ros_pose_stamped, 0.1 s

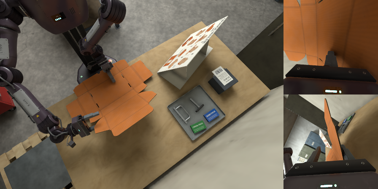R 685 -133 1023, 19 98 -2, 58 -13 -81, 68. L 475 45 900, 83 0 -56, -56 0 -83, 0. Base. Camera 905 -22 1786, -26 18 -95, 55 84 1
right_pose: {position: {x: 0.6851, y: -0.1328, z: 1.0228}, orientation: {x: -0.697, y: -0.156, z: -0.278, w: 0.642}}
right_gripper: {position: 0.0678}
left_pose: {position: {x: 0.4746, y: 0.0455, z: 0.9003}, orientation: {x: -0.624, y: 0.625, z: -0.331, w: 0.332}}
left_gripper: {position: 0.0000}
base: {forward: 0.0000, left: 0.0000, turn_left: 0.000}

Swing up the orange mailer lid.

right_pose: {position: {x: 0.6618, y: -0.1335, z: 1.0350}, orientation: {x: -0.688, y: -0.228, z: -0.295, w: 0.623}}
right_gripper: {position: 0.0673}
left_pose: {position: {x: 0.4735, y: 0.0450, z: 0.8948}, orientation: {x: -0.628, y: 0.626, z: -0.327, w: 0.326}}
base: {forward: -0.0002, left: 0.0001, turn_left: 0.000}
